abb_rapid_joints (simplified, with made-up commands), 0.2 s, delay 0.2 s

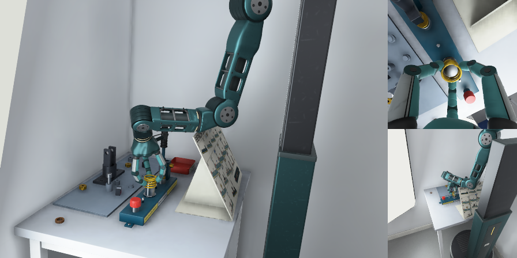R joints -37 5 89 -41 -106 -96, 337 108 94, -18 -12 -98, -52 86 -1, 38, tips 0 -29 152, 22 13 153, -25 14 152. Torso joints 839. Base. Camera -53 1152 563, 23 -94 -25, -96 -25 8
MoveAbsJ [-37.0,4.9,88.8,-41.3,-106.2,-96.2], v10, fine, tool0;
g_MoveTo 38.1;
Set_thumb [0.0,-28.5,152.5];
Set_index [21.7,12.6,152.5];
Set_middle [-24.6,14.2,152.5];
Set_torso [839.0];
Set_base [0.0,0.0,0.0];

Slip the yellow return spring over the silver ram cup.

MoveAbsJ [-37.0,5.0,86.4,-40.8,-104.4,-94.5], v50, fine, tool0;
g_MoveTo 22.7;
Set_thumb [0.0,-19.3,149.3];
Set_index [12.5,9.4,148.9];
Set_middle [-11.4,12.1,148.3];
